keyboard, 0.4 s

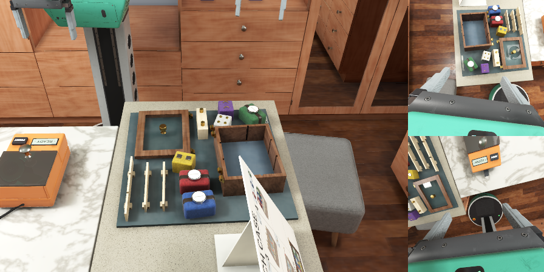R -379 449 894, 0 100 0, -100 0 3, 110. L 161 458 1045, -10 87 -49, -98 0 20, 110. Base. Camera 796, 1 66 75, 100 -1 0

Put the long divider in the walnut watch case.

B 1 25 -7.3
